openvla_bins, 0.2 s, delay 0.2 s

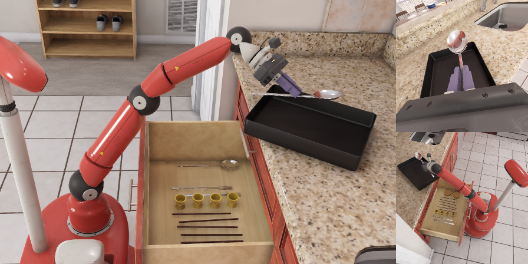R 280 -116 1226, 73 68 -10, -53 47 -70, 7. Camera 1666, 5 -81 -59

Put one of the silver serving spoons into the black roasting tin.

134 132 125 127 128 125 0
